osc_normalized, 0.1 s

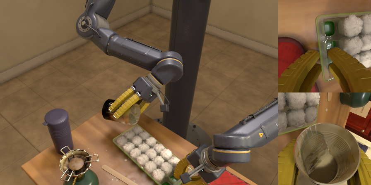R 487 -9 113, 66 -39 -64, 66 -11 75, 70. L 533 264 27, 3 -43 -90, -23 -88 41, 12. Camera 1011 404 781, -64 -41 -65, -55 84 1

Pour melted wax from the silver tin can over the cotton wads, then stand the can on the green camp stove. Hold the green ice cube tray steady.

[0.023, 0.074, -0.002, 0.000, 0.000, 0.000, -0.09, 0.000, 0.000, 0.000, 0.000, 0.000, 0.000, 0.81]
